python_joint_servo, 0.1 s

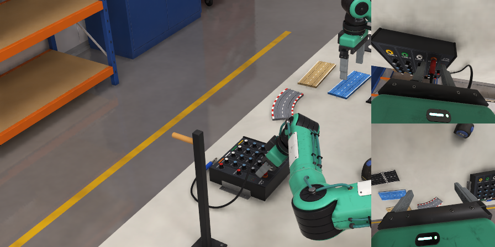R joints 73 39 -53 91 76 -115 45, 639 -269 255, 0 0 -100, 0 100 0, 110. L joints 72 28 -85 89 43 -71 67, 733 109 76, 56 0 -83, 0 100 0, 40. Torso joints 683. Camera 4 1367 1162, 53 -66 -53, -81 -58 -8
right.servo_j([1.279, 0.684, -0.934, 1.589, 1.328, -2.012, 0.777])
right.gripper.move(0.110)
left.servo_j([1.256, 0.494, -1.486, 1.557, 0.750, -1.231, 1.178])
left.gripper.move(0.040)
torso.move(0.683)

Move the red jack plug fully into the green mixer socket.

left.servo_j([1.253, 0.492, -1.486, 1.547, 0.747, -1.223, 1.174])
